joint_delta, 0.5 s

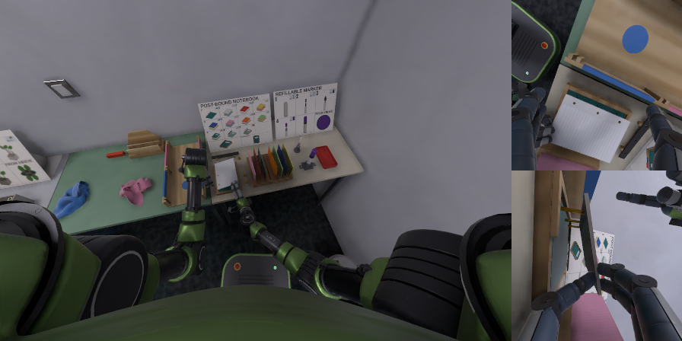R joints -50 0 66 -75 -30 75, 515 125 826, 88 43 19, -27 13 96, 0, tips 0 -7 144, 12 7 146, -12 7 146. L joints 3 4 109 -21 -78 -150, 532 279 901, 0 0 -100, 82 57 0, 126, tips 0 75 145, 12 -74 147, -12 -74 147. Torso joints 657. Base. Head 2 58. Camera 101 3 1648, 52 1 -85, 3 -100 0

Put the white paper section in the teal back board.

R502496523592494413500t500520489i500480489m500480489 B500500500
